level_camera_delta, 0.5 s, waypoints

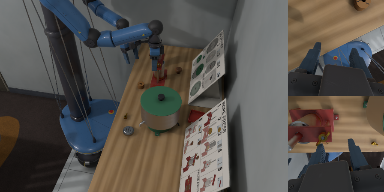R 55 857 1089, 0 100 -1, -2 -1 -100, 51. L -75 979 1298, 23 94 -25, -74 0 -68, 64. Base. Camera 1083, 0 71 70, 100 0 0

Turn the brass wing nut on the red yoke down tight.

R546500502500504501501 L501501500500500500500 B500500500
